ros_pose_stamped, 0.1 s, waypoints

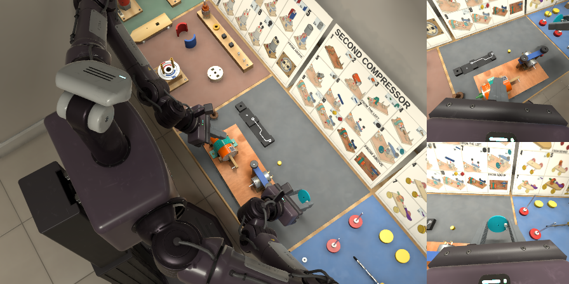R 444 -185 121, 78 -2 -62, 9 -99 14, 44. L 341 100 132, 56 -31 -77, -49 -87 0, 0. Base. Camera 99 -461 1516, 14 37 -92, 87 -49 -7
right_pose: {position: {x: 0.4438, y: -0.1851, z: 0.1212}, orientation: {x: 0.897, y: 0.071, z: 0.434, w: 0.044}}
right_gripper: {position: 0.0439}
left_pose: {position: {x: 0.3407, y: 0.0998, z: 0.1323}, orientation: {x: 0.908, y: -0.241, z: 0.331, w: 0.086}}
left_gripper: {position: 0.0000}
base: {forward: 0.0000, left: 0.0000, turn_left: 0.000}

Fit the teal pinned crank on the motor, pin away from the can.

right_pose: {position: {x: 0.4367, y: -0.1842, z: 0.1241}, orientation: {x: 0.884, y: 0.059, z: 0.461, w: 0.045}}
right_gripper: {position: 0.0340}
left_pose: {position: {x: 0.3405, y: 0.1000, z: 0.1324}, orientation: {x: 0.908, y: -0.241, z: 0.331, w: 0.086}}
base: {forward: 0.0000, left: -0.0003, turn_left: -0.001}
